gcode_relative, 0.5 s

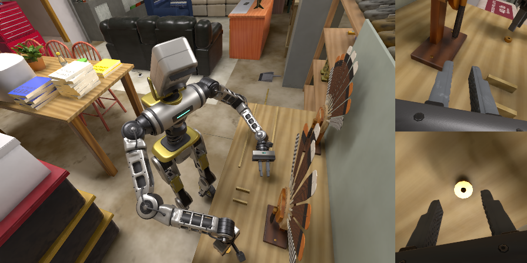R 539 -179 71, 4 2 -100, 5 -100 -2, 50. L 464 186 133, 62 -70 -34, -75 -66 0, 22. Base. Camera 686 -357 1015, -57 42 -71, 67 73 -10

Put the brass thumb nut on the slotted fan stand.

T1 G91 G1 X-0.6 Y-1.5 Z-2.6 A-0.8 B2.1 C0.2 S50.4
